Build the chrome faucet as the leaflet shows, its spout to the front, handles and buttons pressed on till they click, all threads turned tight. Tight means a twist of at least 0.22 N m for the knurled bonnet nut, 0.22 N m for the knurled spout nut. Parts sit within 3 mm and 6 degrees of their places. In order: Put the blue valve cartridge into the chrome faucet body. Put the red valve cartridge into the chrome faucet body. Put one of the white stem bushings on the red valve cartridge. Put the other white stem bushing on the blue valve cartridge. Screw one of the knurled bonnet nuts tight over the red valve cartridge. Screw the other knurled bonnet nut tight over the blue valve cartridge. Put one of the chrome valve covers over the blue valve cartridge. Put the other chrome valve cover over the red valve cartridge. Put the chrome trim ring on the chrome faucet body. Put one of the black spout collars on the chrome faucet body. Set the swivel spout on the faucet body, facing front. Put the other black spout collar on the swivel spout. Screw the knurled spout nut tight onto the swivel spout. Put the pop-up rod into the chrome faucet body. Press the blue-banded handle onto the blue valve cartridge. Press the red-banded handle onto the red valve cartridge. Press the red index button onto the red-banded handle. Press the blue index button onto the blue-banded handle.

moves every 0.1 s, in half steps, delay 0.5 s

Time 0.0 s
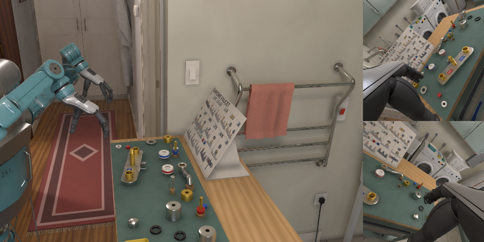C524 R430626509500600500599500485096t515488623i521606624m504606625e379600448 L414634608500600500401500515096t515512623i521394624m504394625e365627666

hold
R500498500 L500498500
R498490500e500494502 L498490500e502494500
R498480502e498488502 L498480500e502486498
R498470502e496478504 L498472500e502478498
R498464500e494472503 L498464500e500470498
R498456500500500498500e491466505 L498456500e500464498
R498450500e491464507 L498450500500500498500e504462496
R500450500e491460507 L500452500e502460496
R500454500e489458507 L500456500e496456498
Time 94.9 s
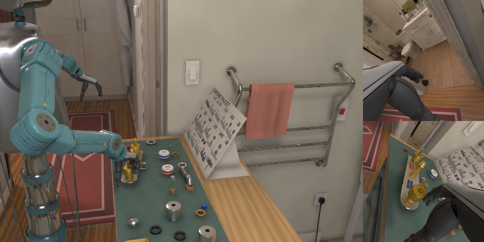C524 R454680526501600500547499588084t515496625i519595625m506596625e409599450 L388658686500600500429500429096t515512623i521394624m504394625e304585689

R517504549m502514500
R539502531i500501499m501513499
R552500511m499510499
R558500491
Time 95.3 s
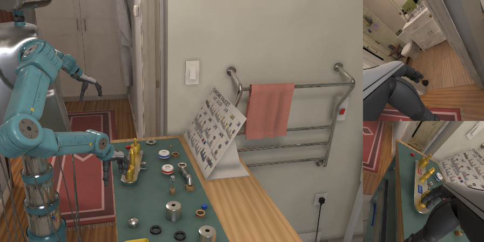C524 R443680530501600500547499588079t515496625i523593626m505587625e399606452 L387658685500600500429500429096t515512623i521394624m504394625e304585689

R556500477m497499500
R544502464m497497501
R533502452m499495501
R508502450i497491503m500495501
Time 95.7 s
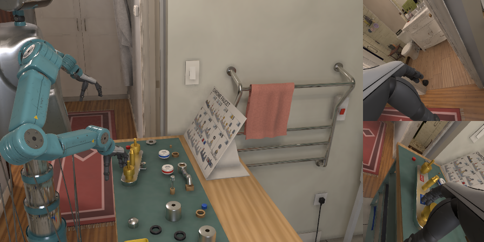C524 R446681538500600500546500589087t515496625i524596626m510601625e405612456 L387658686500600500429500429096t515512623i521394624m504394625e303585689

R484502455i499489503m500495500
R461502469i500488503
R447502485i501490502
R438502508i502494501
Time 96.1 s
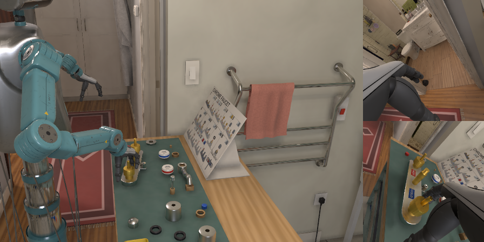C524 R457681534500600500546500589092t515496625i525605623m506602625e413605454 L387658686500600500429500429096t515512623i521394624m504394625e303585689

R441504526i503499500
R456502538i502504499m501501500
R471504549i502506499m502507500
R495504553m503511500
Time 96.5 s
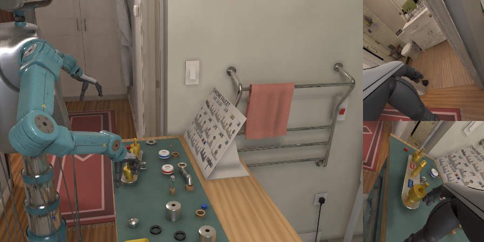C524 R454681526501600500547499588084t515496625i520594626m506597625e407600450 L388658686500600500429500429096t515512623i521394624m504394625e304585689

R520504546m502514500
R542502528m501513500
R554500509m499510500e540512512
R559500489
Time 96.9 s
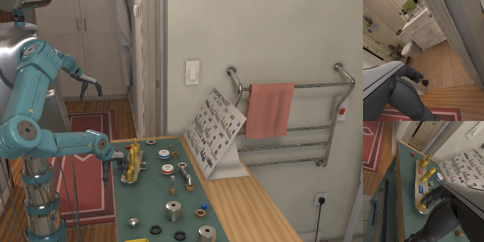C524 R443681530501600500547499588079t515496625i523593626m505587625e398607452 L387658685500600500429500429096t515512623i521394624m504394625e303585689

R556500475m497499500
R544502462m498496500
R534502454i497495501m499494500
R527502462i497491502m500494500
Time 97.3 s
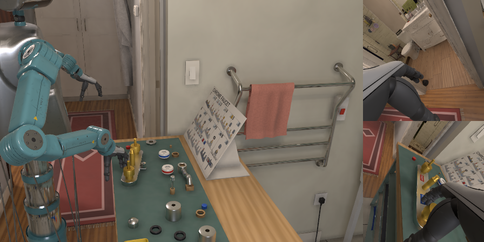C524 R447681539500600500546500589088t515496625i524596626m510602625e404613457 L387658686500600500429500429096t515512623i521394624m504394625e303585689

R526500479i499490502m500496500
R521498493
Ri501500500
R502500499i501502500
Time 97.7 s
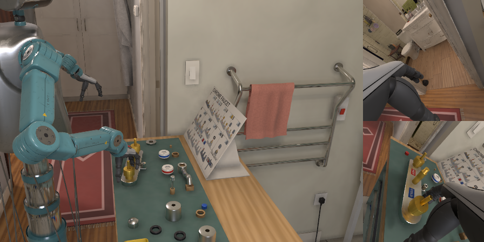C524 R457681534500600500546500589092t515496625i525604624m507602625e411607454 L387658686500600500429500429096t515512623i521394624m504394625e304585689

hold
hold
R488504526t500505500i500495500m500494500
R477508554t500510500i500490500m500488500
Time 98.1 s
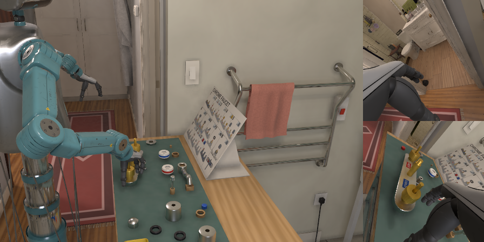C524 R461681529500600500546500589084t515496625i523594626m507597625e415604453 L387658686500600500429500429096t515512623i521394624m504394625e304585689

R472508569t500511499i500490499m500488500
R473508565500494500500t500510499i500503499m500494500
R480506542500460500500t500504500m500495500
R492502517502424499500i500498500m500499500e612440500
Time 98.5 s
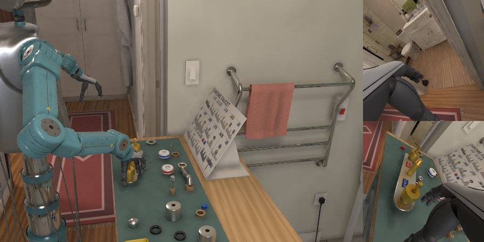C524 R461682530500600500546500589085t515496625i524596626m507597625e414606454 L387658686500600500429500429096t515512623i521394624m504394625e304585689

R503502497500408500500t500504500i500491500m500498500e616434507
R507500494500406500500t499502500i500497500m500498500
R503496497501404502500t500502500i500496500
R500496500501402502500t500502500
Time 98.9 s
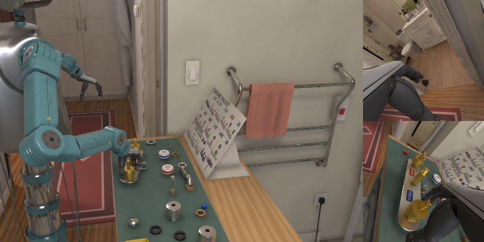C524 R456683543500600500542500591063t516509624i524590625m506585625e416614460 L387658686500600500429500429096t515512623i521394624m504394625e304585689

R500498500502402501500t500508499i500494500m500497499
R500500500500402500500t500501500i500497500m500499500
R500500500500402500500t500498500
R500500500500410500500
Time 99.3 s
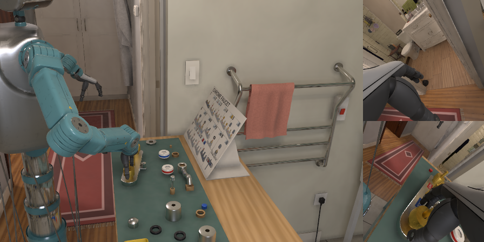C524 R456684543501600499479501598058t515511624i524587625m506582625e434607464 L388658686500600500429500429096t515512623i521394624m504394625e303585689

R502500499498442501500m500501500
hold
hold
R499500498500500500500
